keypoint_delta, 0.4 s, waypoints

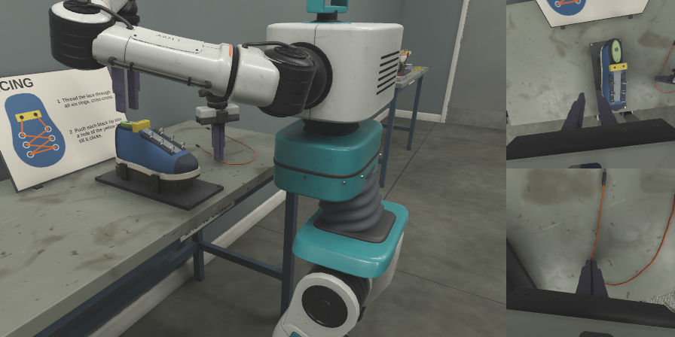R -108 429 1181, 0 100 0, 87 0 48, 2. L -297 202 909, -8 100 5, 51 0 86, 28. Base. Camera 1301, 0 37 93, 100 -1 0

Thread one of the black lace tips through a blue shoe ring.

R505508489504499500497499495 L500500500 B500500500
